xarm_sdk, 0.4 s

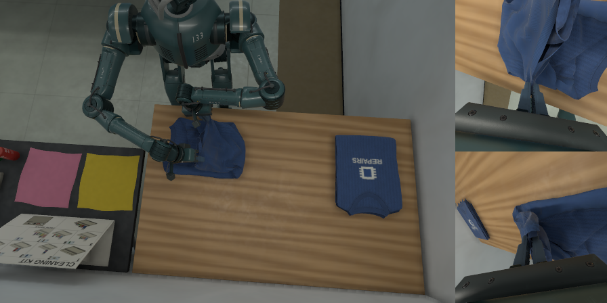R 517 46 936, 0 56 -83, -10 -82 -56, 8. L 339 70 927, 9 26 -96, -6 -96 -27, 4. Base. Camera 729 165 2018, -22 -1 -98, 2 100 -1
right.set_servo_cartesian([517.4, 46.4, 935.9, -145.8, 3.6, -4.9])
right.set_gripper_position(59)
left.set_servo_cartesian([339.0, 69.5, 926.6, -164.3, -4.1, -4.8])
left.set_gripper_position(33)
base.move(0.0, 0.0, 0.0)

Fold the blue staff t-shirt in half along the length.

right.set_servo_cartesian([514.6, 14.1, 906.2, -143.0, 3.7, -5.0])
right.set_gripper_position(35)
left.set_servo_cartesian([335.1, 37.8, 898.3, -159.0, -4.0, -5.0])
left.set_gripper_position(0)
